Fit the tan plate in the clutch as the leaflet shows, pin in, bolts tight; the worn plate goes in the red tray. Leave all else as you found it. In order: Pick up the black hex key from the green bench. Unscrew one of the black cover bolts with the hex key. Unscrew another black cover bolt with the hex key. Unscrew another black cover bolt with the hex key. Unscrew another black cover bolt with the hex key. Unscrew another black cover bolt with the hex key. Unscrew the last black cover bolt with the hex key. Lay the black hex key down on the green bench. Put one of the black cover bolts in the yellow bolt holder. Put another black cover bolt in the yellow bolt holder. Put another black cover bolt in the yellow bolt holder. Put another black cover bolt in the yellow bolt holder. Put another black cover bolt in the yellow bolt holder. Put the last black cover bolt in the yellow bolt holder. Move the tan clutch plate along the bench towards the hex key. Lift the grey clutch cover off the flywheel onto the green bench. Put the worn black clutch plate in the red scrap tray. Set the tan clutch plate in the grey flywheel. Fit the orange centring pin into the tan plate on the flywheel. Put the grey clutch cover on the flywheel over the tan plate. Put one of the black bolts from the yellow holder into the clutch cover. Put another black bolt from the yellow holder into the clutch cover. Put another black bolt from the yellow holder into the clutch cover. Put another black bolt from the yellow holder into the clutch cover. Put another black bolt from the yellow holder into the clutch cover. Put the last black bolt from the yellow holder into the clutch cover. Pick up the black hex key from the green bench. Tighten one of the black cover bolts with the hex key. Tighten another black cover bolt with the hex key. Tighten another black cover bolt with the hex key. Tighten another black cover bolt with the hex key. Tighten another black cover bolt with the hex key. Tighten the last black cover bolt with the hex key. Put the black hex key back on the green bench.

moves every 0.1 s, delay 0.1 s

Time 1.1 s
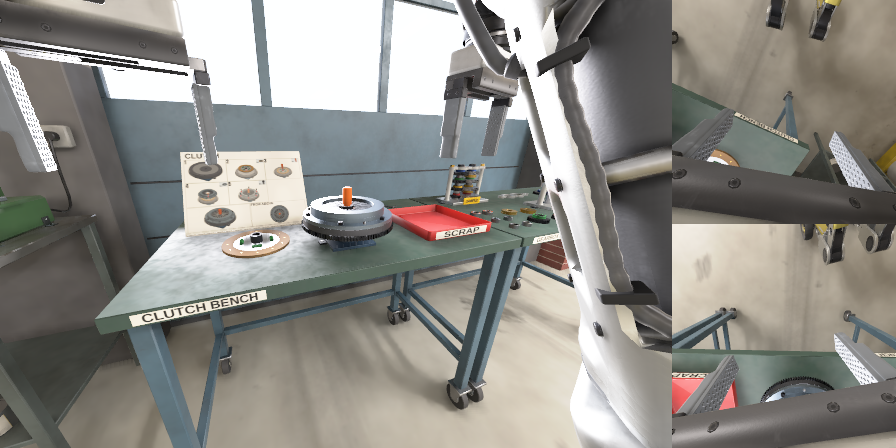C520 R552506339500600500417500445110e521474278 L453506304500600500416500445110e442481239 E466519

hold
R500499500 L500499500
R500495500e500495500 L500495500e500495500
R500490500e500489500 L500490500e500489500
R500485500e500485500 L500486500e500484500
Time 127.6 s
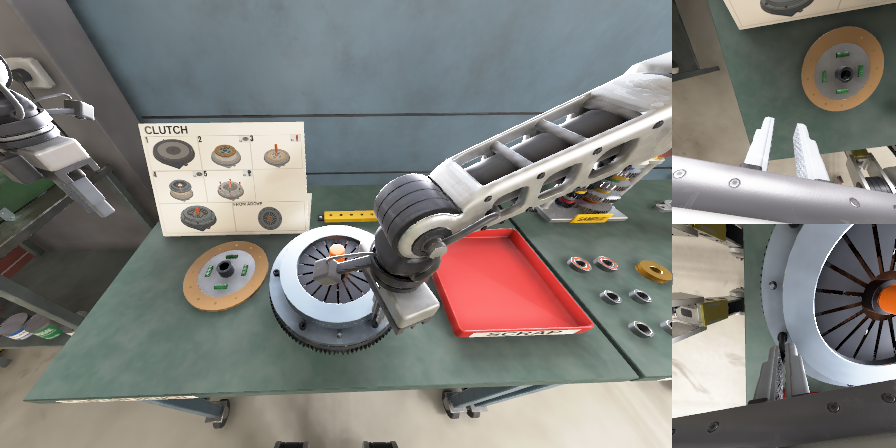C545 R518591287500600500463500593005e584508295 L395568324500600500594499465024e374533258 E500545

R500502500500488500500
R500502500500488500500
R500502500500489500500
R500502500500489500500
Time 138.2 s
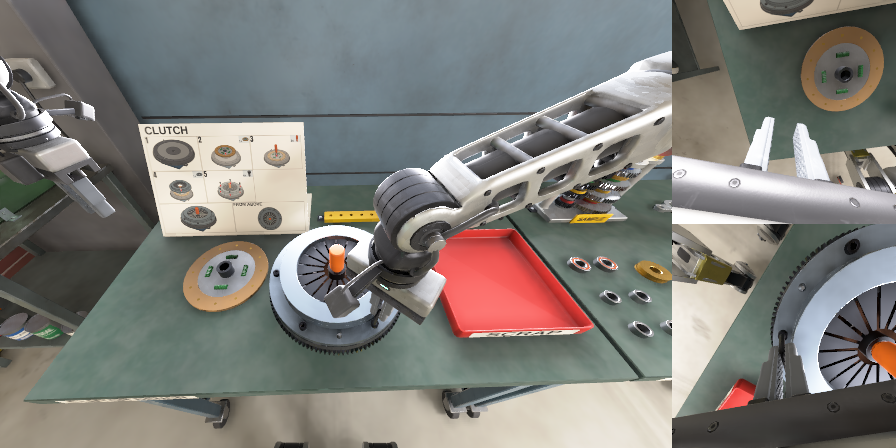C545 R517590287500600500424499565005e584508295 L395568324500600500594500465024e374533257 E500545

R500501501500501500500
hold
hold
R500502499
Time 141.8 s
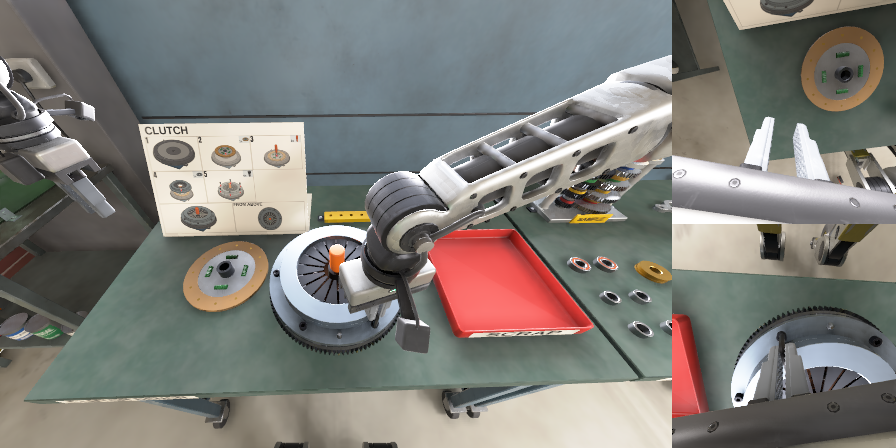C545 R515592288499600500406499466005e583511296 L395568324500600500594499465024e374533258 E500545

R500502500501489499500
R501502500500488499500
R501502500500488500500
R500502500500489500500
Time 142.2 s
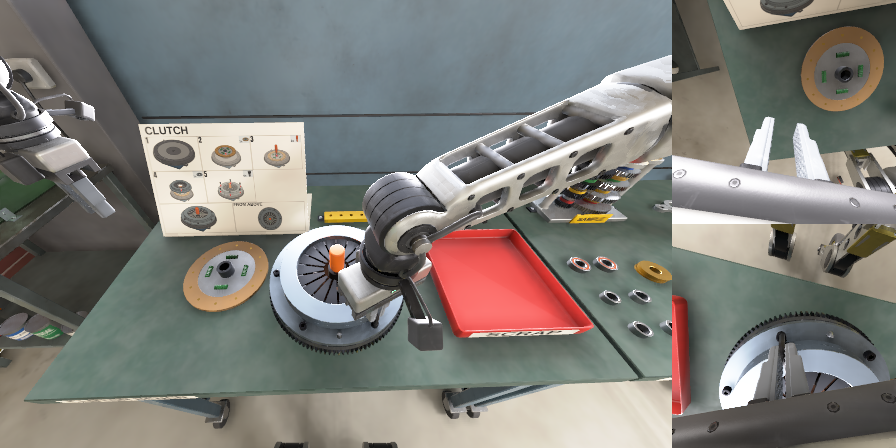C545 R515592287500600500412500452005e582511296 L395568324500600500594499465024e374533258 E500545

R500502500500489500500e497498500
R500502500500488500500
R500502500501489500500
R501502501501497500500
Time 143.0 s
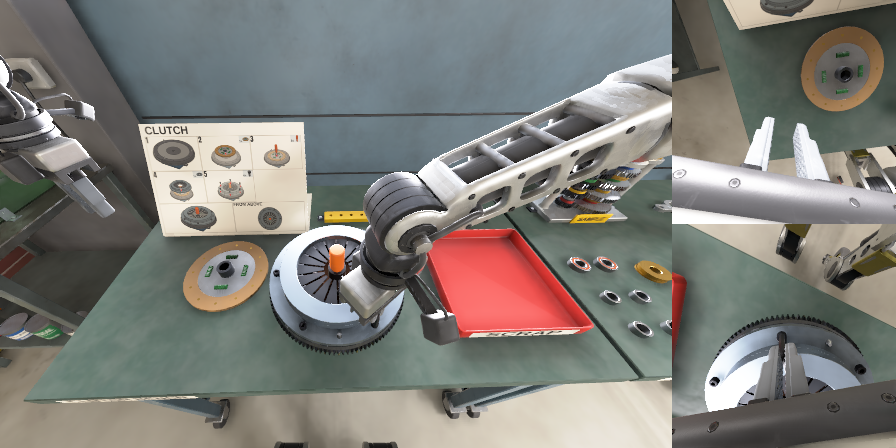C545 R515591287499600500421499438005e582511296 L395568324500600500594500465024e374533258 E500545

R501498501
R501494500500503500500
R501495500500520499500
R502498499500539499500
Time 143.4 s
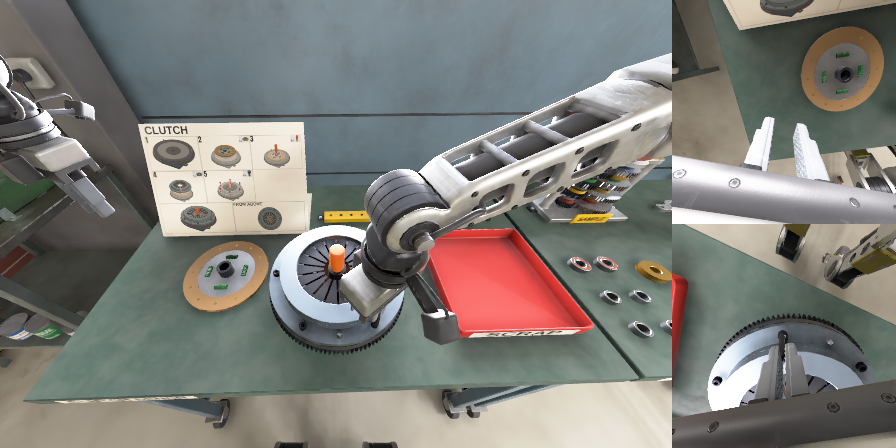C545 R515590287499600500418500443005e582510296 L395568324500600500594500465024e374533257 E500545

R503500500500548500500e501496498
R503501500500549500500
R503501500500549500500e501495498
R502501500500549500500
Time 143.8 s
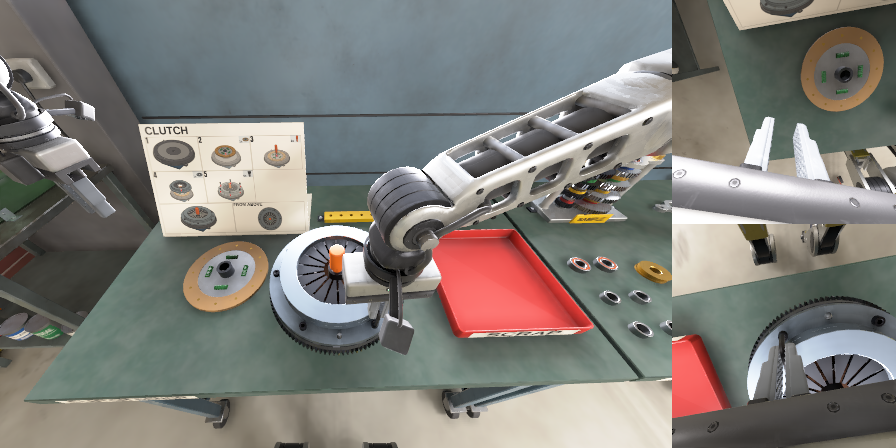C545 R516590287500600500401500511005e583508295 L395568324500600500594500465024e374533257 E500545

R502501499500549500500
R502501498500549500500e500495498
R502501498500549500500
R501500498500545500500
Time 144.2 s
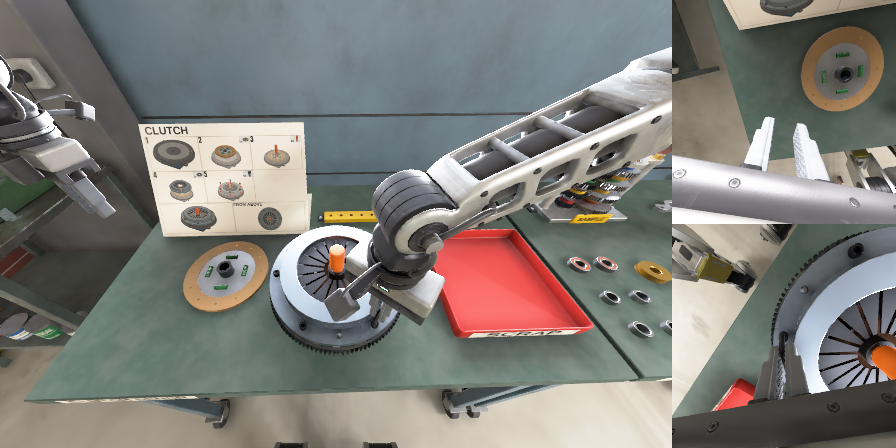C545 R517591287500600500434500575005e583506294 L395568324500600500594500465024e374533257 E500545

R500500499500528500500
R500500500500510500500
hold
hold
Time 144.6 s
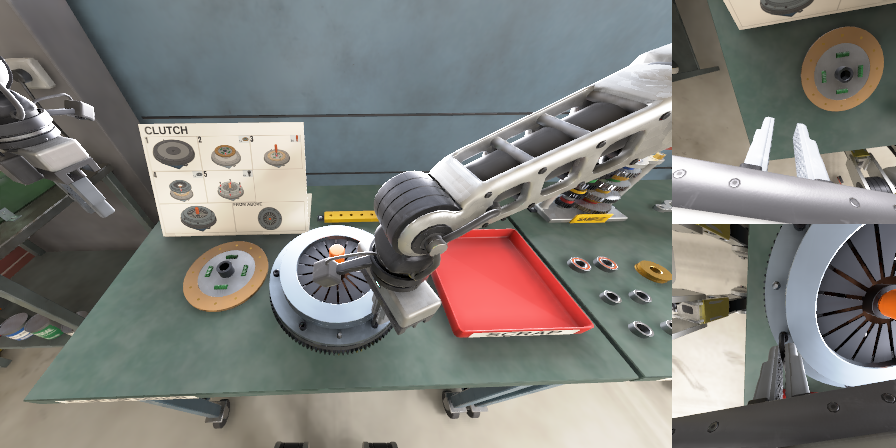C545 R518591286500600500463500593005e583506294 L395568324500600500594499465024e374533257 E500545

R500502500500500500500
R500504501500499500500
R500504501500495500500
R500502500500491500500
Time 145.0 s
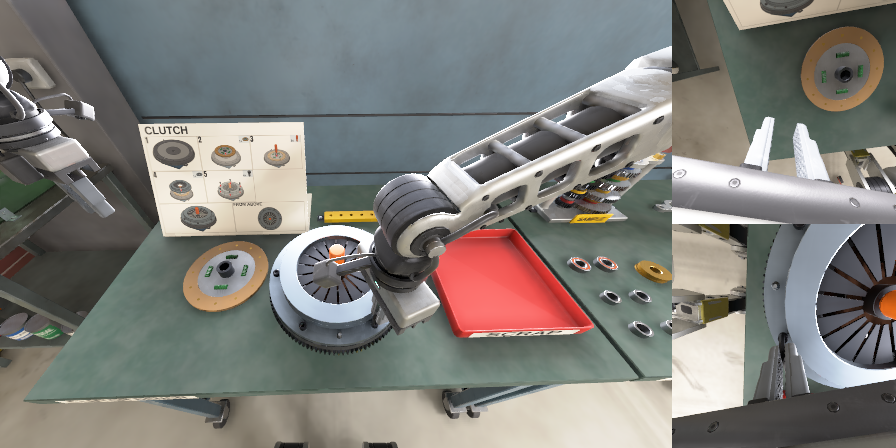C545 R517591287500600500462500592005e583507294 L395568324500600500594500465024e374533258 E500545

R500502500500489500500
R499502500500489500500e498499501
R500502500500489500500
R500502500500488500500
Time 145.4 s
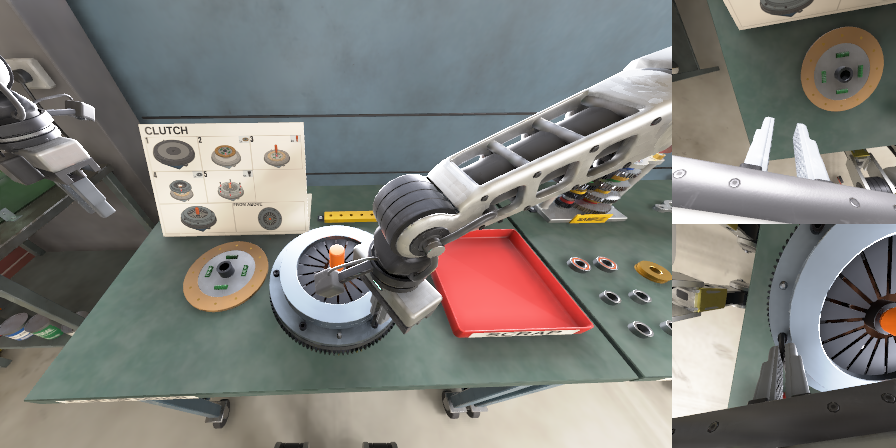C545 R517592287499600500446499584005e583507295 L395568324500600500594500465024e374533258 E500545

R500502500500488500500
R500502500500488499500
R500502500499489499500
R500502500499489500500
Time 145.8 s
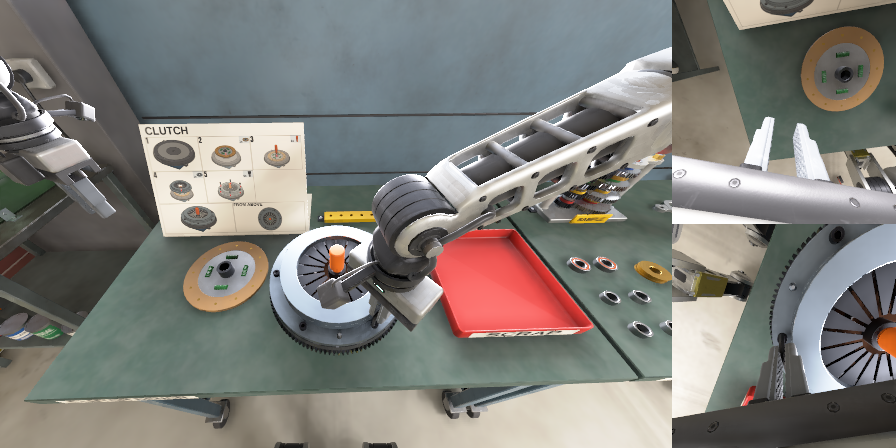C545 R517592287500600500432500574005e583507295 L395568324500600500594499465024e374533258 E500545

R500502500500488500500
R500502500500488500500
R500502500500488499500
R501502500500489500500
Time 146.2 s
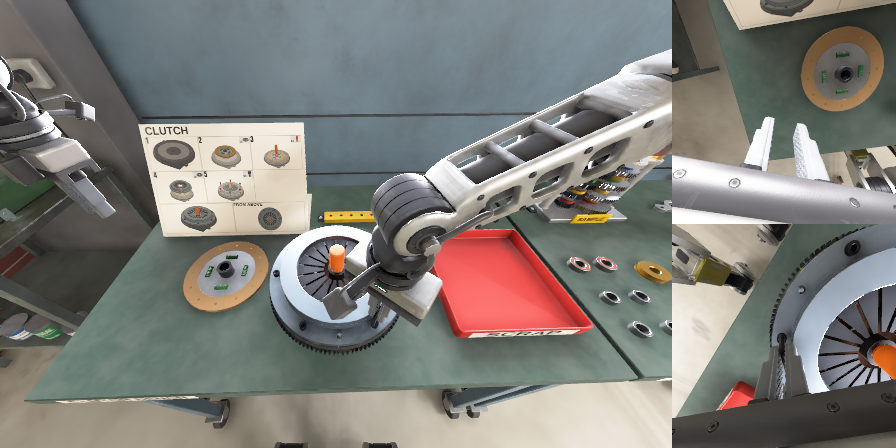C545 R517592287499600500420500561005e583508295 L395568324500600500594499465024e374533257 E500545

R501502500500489500500
R500502500500488499500
R500502500500488499500e496499501
R500502500500488500500
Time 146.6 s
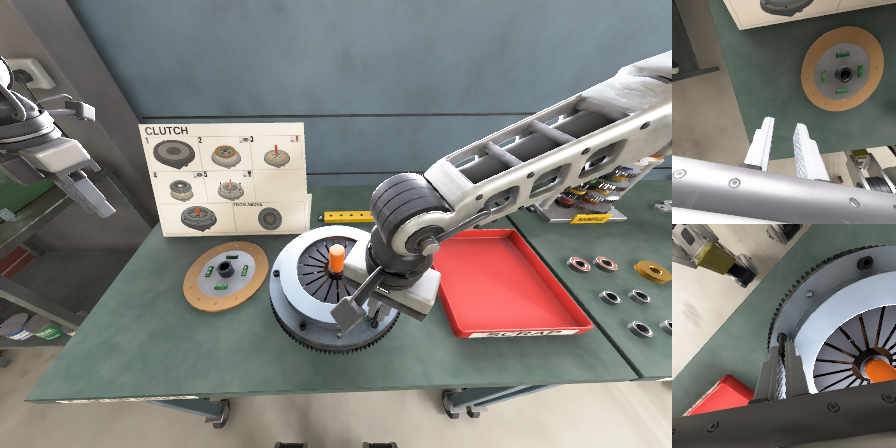C545 R517592287500600500411500546005e583508295 L395568324500600500594500465024e374533257 E500545

R501502500500488500500
R501502499500489499500
R501502500500489499500
R500502500500488500500
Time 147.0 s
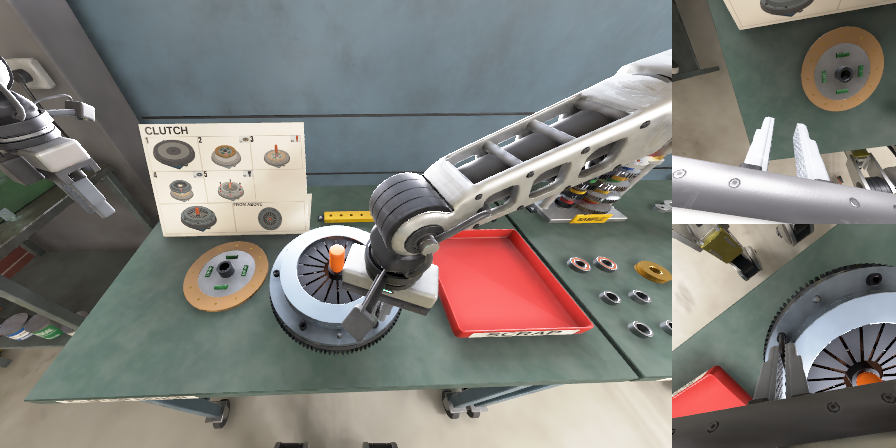C545 R516592287499600500406499533005e583508295 L395568324500600500594499465024e374533257 E500545

R500502500500488500500
R500502500500488499500
R501502500500489499500
R501502500500489500500
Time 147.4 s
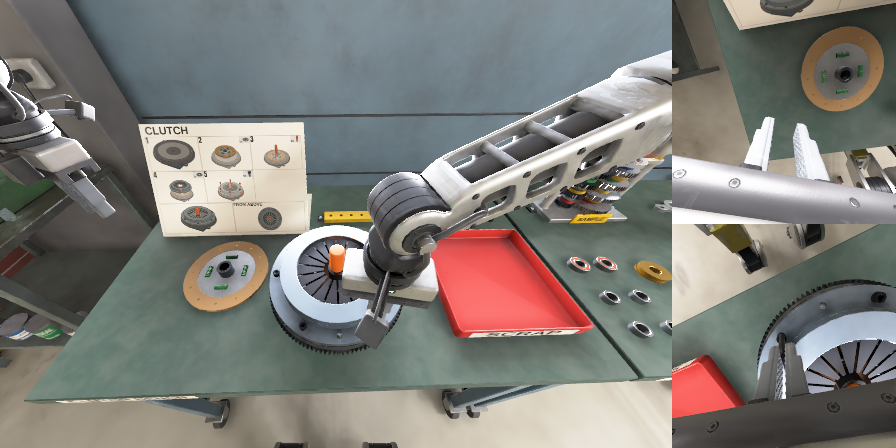C545 R516592288500600500401500515005e582509296 L395568324500600500594499465024e374533258 E500545

R501502500500488500500
R500502499500488499500
R500502499500488499500e497498501
R500502500500488500500
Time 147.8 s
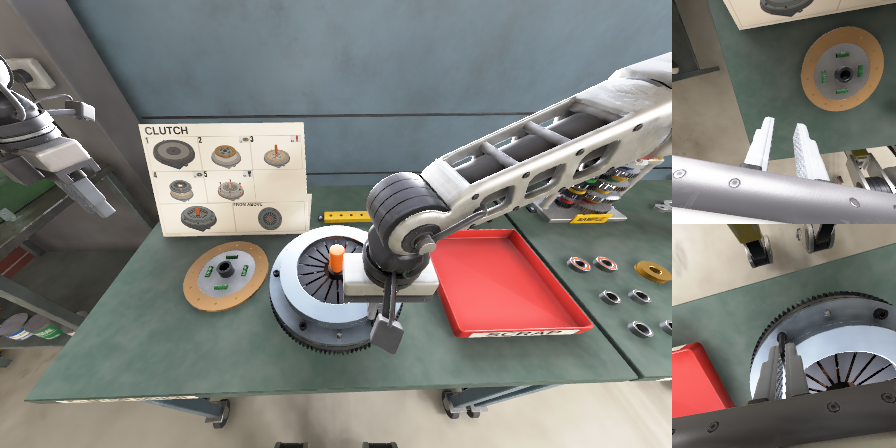C545 R516592287500600500400500496005e582509296 L395568324500600500594499465024e374533257 E500545

R500502500500489500500
R501502500500489500500
R501502500500488500500
R500502500500490499500
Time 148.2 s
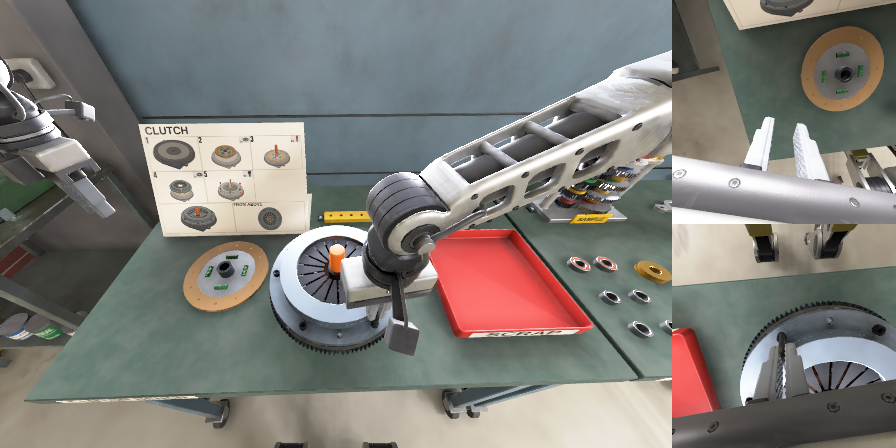C545 R516592288499600500402499481005e582509296 L395568324500600500594499465024e374533258 E500545

R501502500500497499500
R501502500500504500500
R501502500500505500500
hold
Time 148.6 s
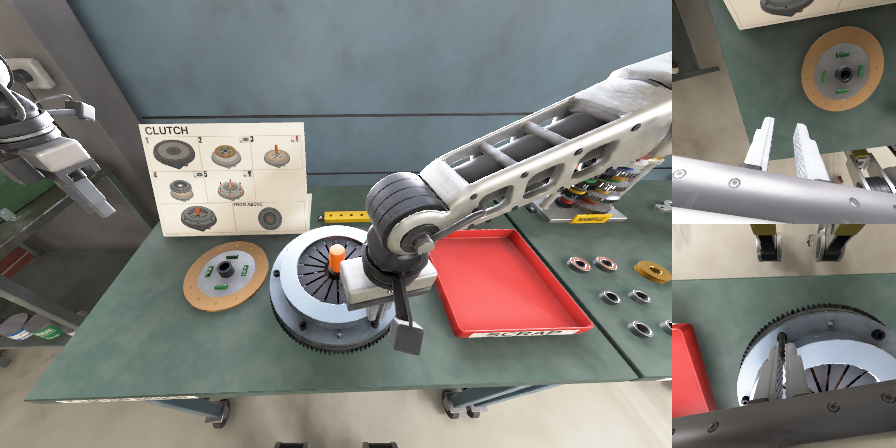C545 R516592288500600500402500480005e582510296 L395568324500600500594500465024e374533258 E500545

hold
R501498500
R501494500500503500500
R501495500500520500500
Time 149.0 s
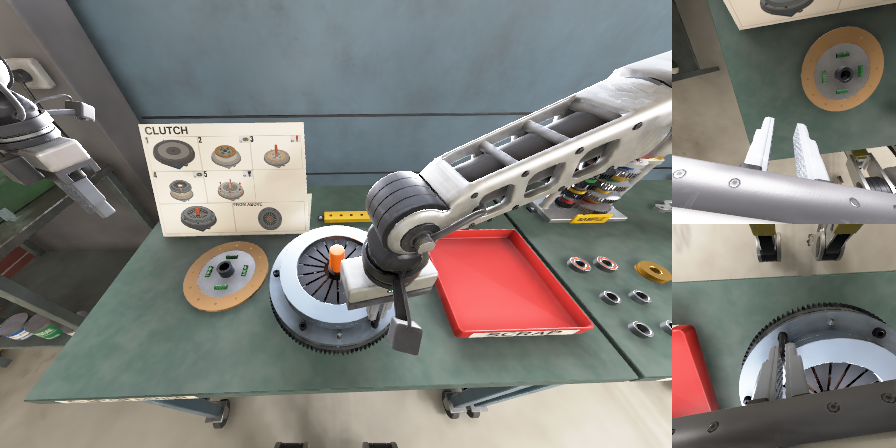C545 R516590287500600500402500482005e583509295 L395568324500600500594499465024e374533257 E500545

R502498500500539500500e500493497
R503500500500548500500
R502501500500549500500
R502501499500549499500
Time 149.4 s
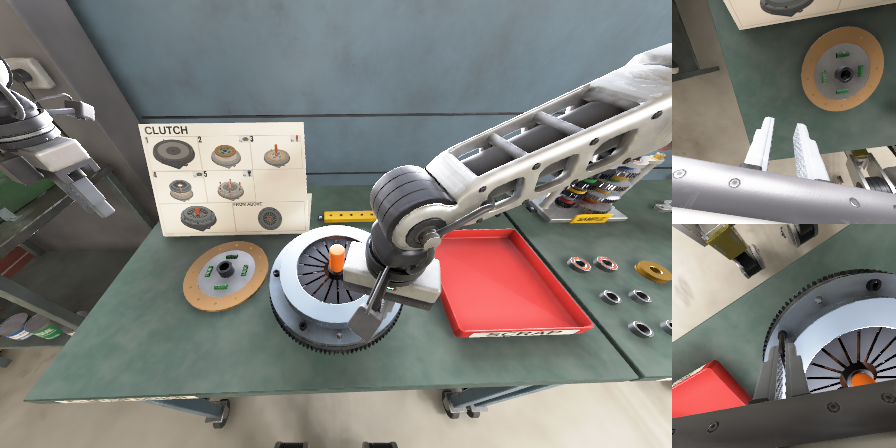C545 R517590287500600500411500546005e583507295 L395568324500600500594500465024e374533258 E500545

R502501498500549499500e498495499
R502501498500549500500
R502500498501549500500e499493498
R501501497500549500500
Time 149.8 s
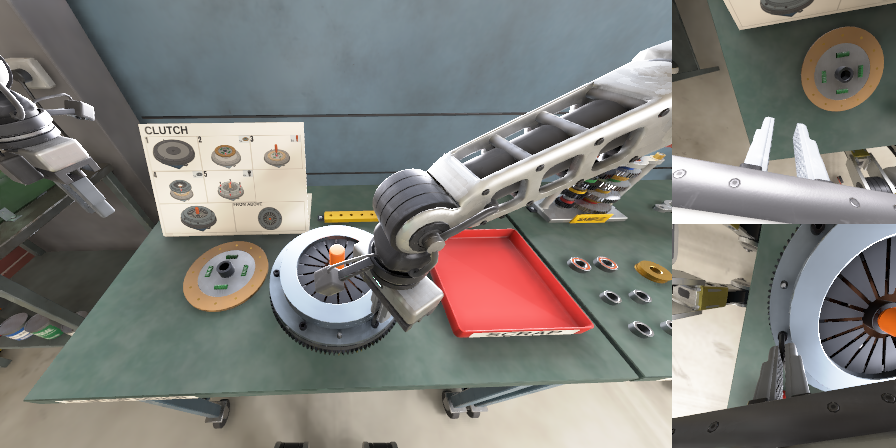C545 R518590287500600500457500590005e583505294 L395568324500600500594499465024e374533258 E500545

R500501497500546500500
R500500498500528500500
R500500500500510500500
hold
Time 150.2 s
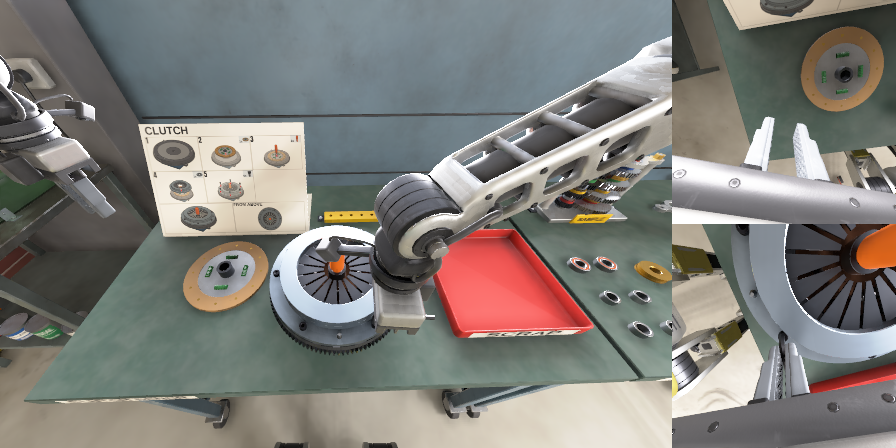C545 R518591286500600500509500600005e582504294 L395568324500600500594500465024e374533257 E500545

hold
R500502500
R500503500
R500502500500498500500
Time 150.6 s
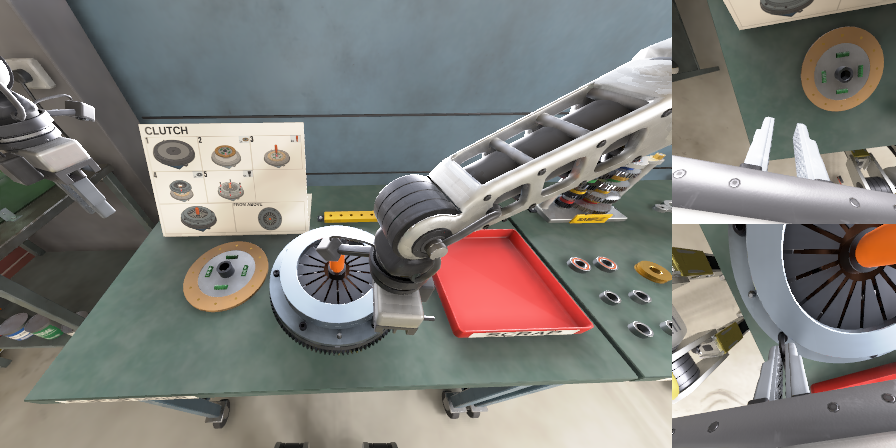C545 R518591286500600500509500600005e582504294 L395568324500600500594500465024e374533257 E500545

R500501500500497500500
R500501500500497500500
R500501500500497500500
R500501500500497500500
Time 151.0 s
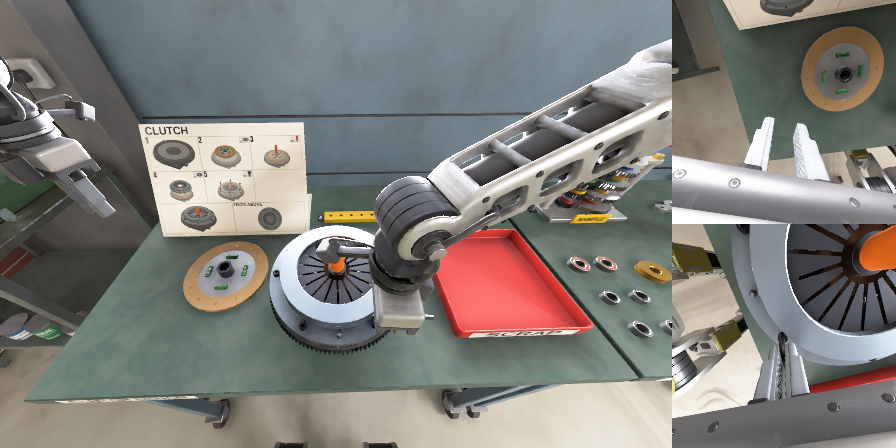C545 R518592286500600500505500600005e582505294 L395568324500600500594500465024e374533257 E500545

R500501500500497500500e497497499
R500501500500497500500e498497499
R500501500500497500500
R500501500500497500500
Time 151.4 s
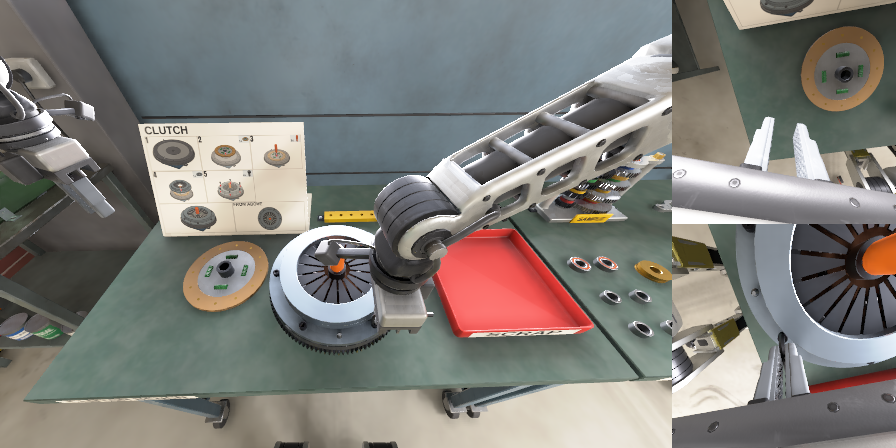C545 R518591286500600500500500600005e582504294 L395568324500600500594500465024e374533258 E500545

R501501500500497500500
R500501501500497500500
hold
R499501501500498499500
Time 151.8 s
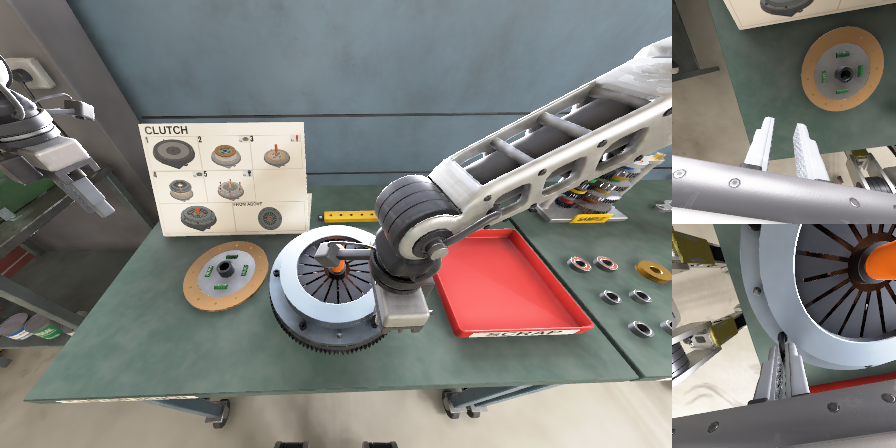C545 R518591286500600500496500600005e582504294 L395568324500600500594500465024e374533258 E500545

R499501500500497499500
R499501500500497500500
R499501499500497500500
R500501499500497500500
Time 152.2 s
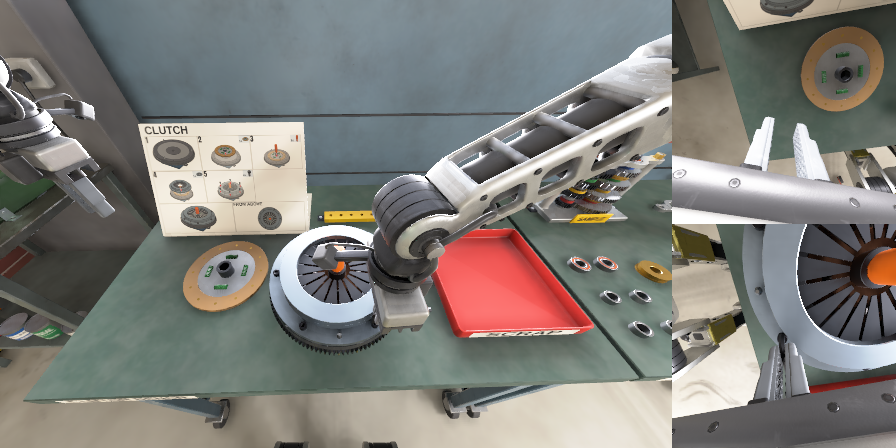C545 R517591286500600500492500600005e581504294 L395568324500600500594500465024e374533258 E500545

R501501499500497500500
R502501499500497500500
R502501500499497500500
R501501502499497500500
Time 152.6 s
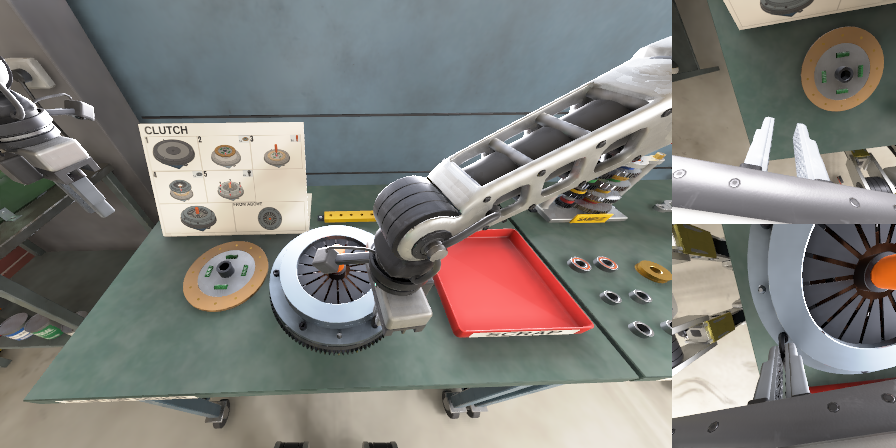C545 R518591286500600500487500599005e582504294 L395568324500600500594499465024e374533258 E500545

R500501503500497500500
R499501502501497500500
R498501501501497500500
R498501500500497500500
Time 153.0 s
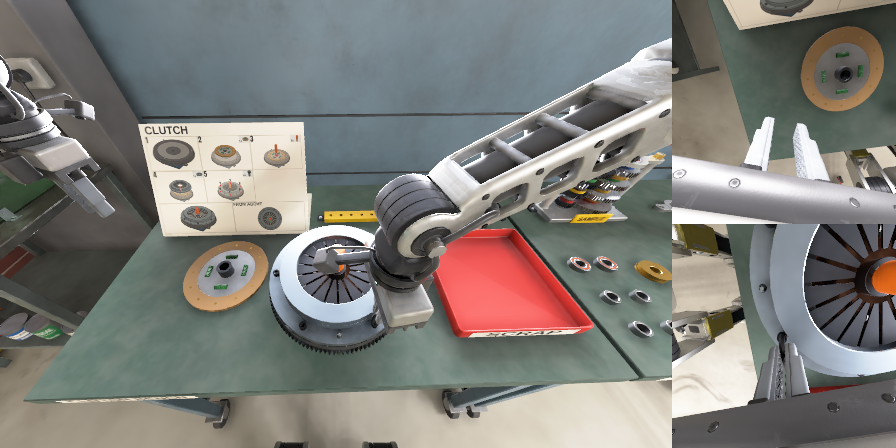C545 R518591287500600500483500599005e582505294 L395568324500600500594500465024e374533258 E500545

R499501499500497500500
R500501498500497500500
R501501498500497500500
R502501499500497500500
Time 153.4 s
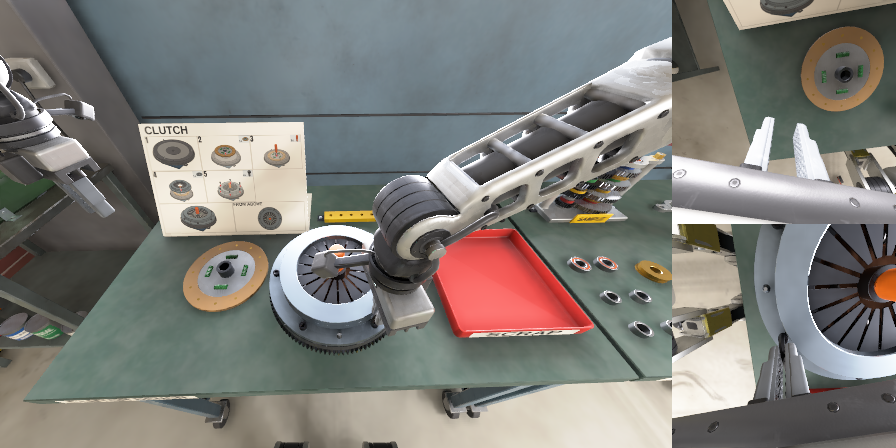C545 R517591286500600501478499598005e582505294 L395568324500600500594499465024e374533258 E500545

R502501501
R502501502499498499500
R501501503500496499500
R499501502500493500500
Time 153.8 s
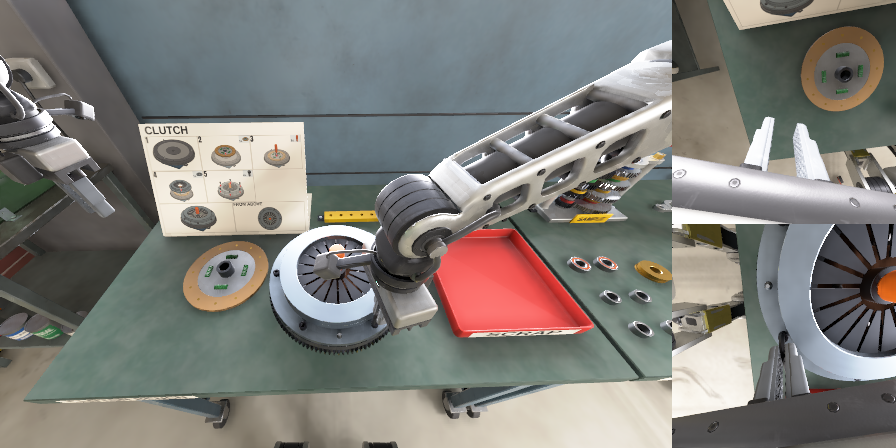C545 R518591287500600500474500597005e582505294 L395568324500600500594499465024e374533258 E500545

R498502500500491500500
R498502500500489500500
R499502500500488500500
R499502501500489500500
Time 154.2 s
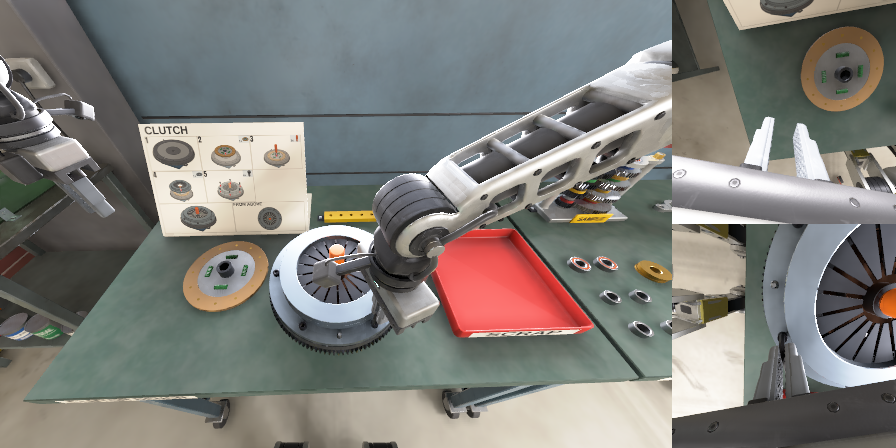C545 R518591287500600500459500591005e582505294 L395568324500600500594500465024e374533258 E500545

R499502501500489500500
R499502500500488500500
R499502500500488500500e499500501
R500502500499489500500
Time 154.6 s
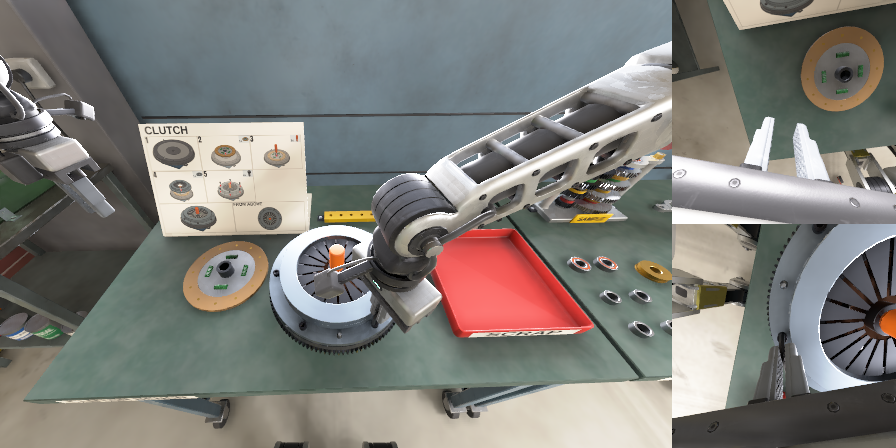C545 R517591287500600501444499583005e582506295 L395568324500600500594500465024e374533258 E500545

R500502500499489500500
R500502500500488500500
R500502500500488500500
R500502500500489500500
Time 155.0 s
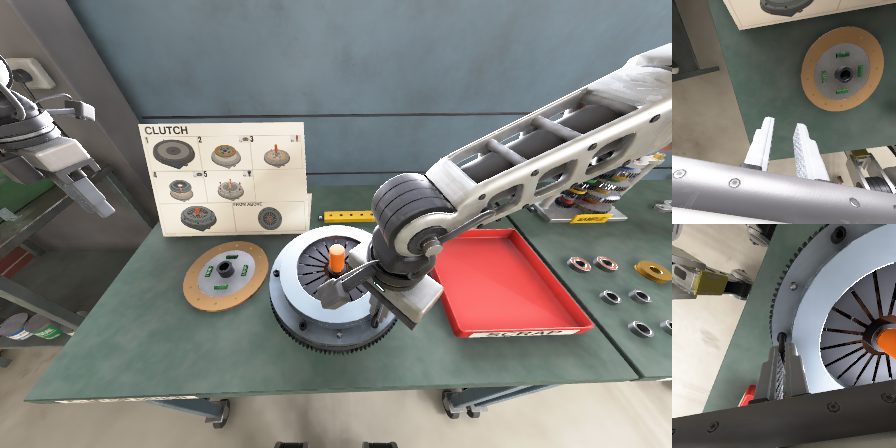C545 R517591287500600501432499574005e582506295 L395568324500600500594500465024e374533258 E500545

R500502500500489500500
R500502500500489499500
R500502500499489499500
R500502500499488500500e498499500
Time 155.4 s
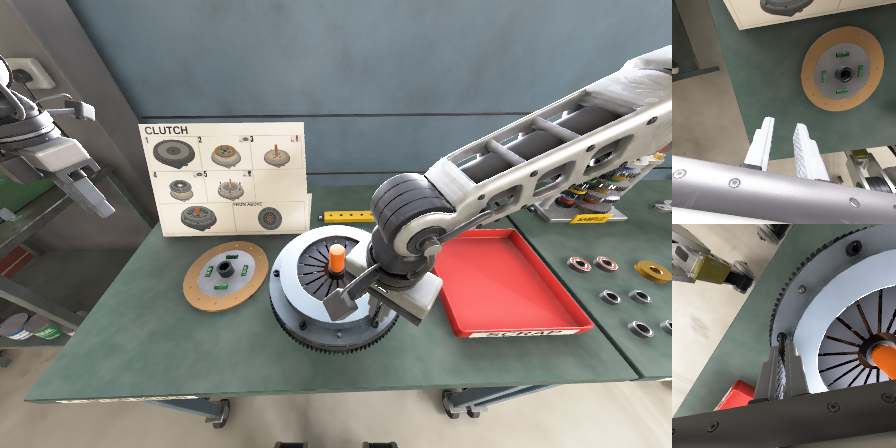C545 R517591287500600501421499561005e582507295 L395568324500600500594499465024e374533258 E500545

R500502500500488500500
R500502500500488499500
R500502500500489499500
R500502500500489500500
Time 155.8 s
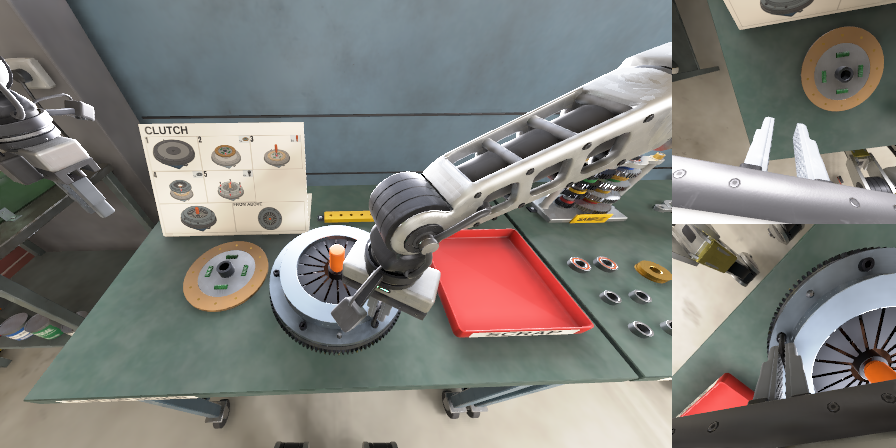C545 R517591288500600500411500545005e582507295 L395568324500600500594499465024e374533258 E500545

R500502500500488500500
R500502500500488500500
R500502500500489500500
R501502500500489500500
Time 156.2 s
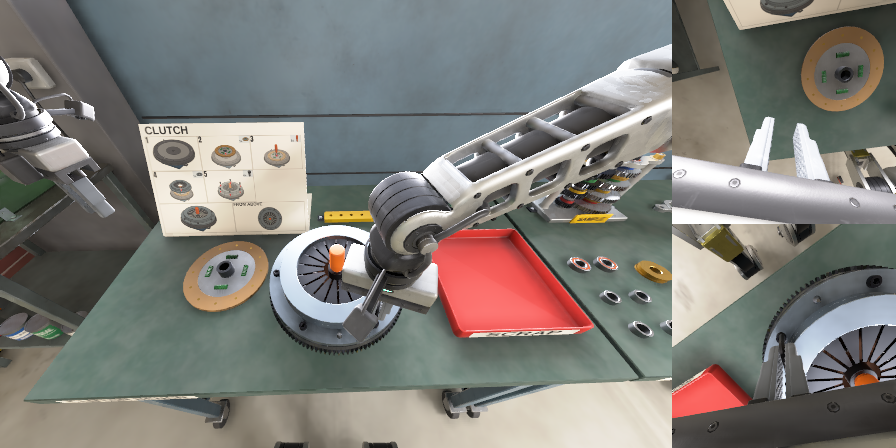C545 R516591288499600500404499529005e582507295 L395568324500600500594499465024e374533258 E500545

R501502500500489499500
R500502500500488499500
R500502500500488499500
R500502500500489500500
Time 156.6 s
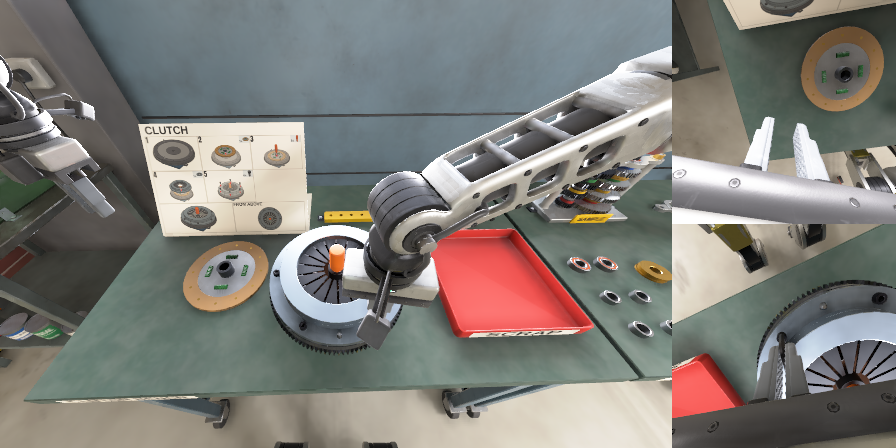C545 R516591288500600500401500512005e582508295 L395568324500600500594499465024e374533258 E500545

R500502500500489500500
R500502500500488500500
R500502500500488500500e498498500
R500502500500489499500
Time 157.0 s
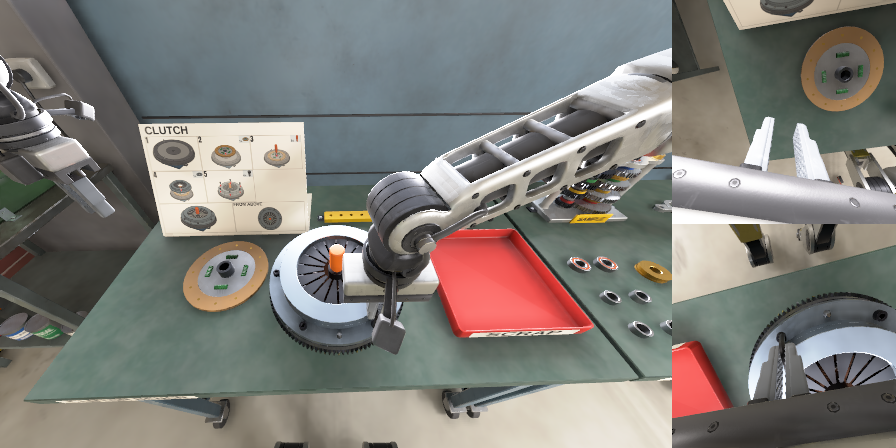C545 R516591288499600500400499496005e582508296 L395568324500600500594499465024e374533258 E500545

R500502500500490499500
R501502501500497500500
R501502501500504500500
R501502500500505500500
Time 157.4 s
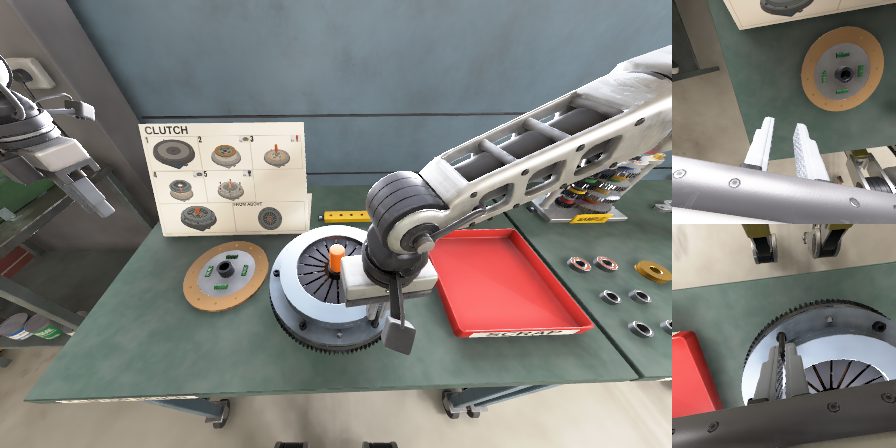C545 R516591288499600500401499489005e582508296 L395568324500600500594500465024e374533258 E500545

hold
hold
R501498500
R501494500500504499500
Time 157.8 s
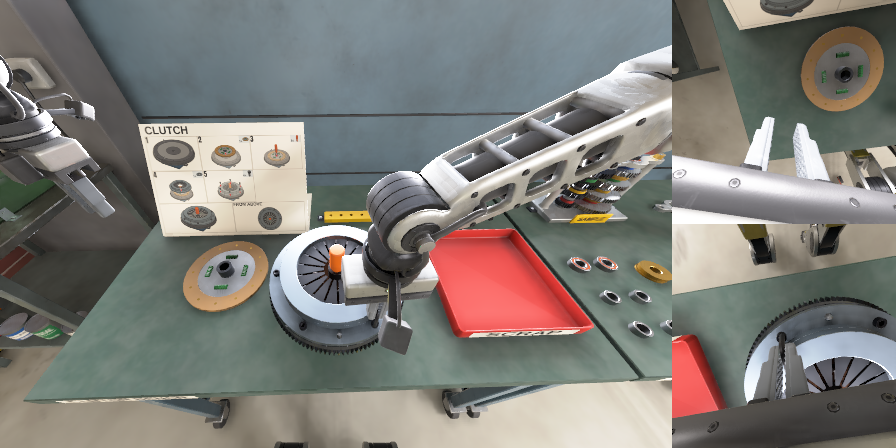C545 R516591288499600500400499491005e582508295 L395568324500600500594499465024e374533257 E500545

R501494500500521499500
R502498500500539500500
R503501500500547500500e501495498
R503501499500549500500
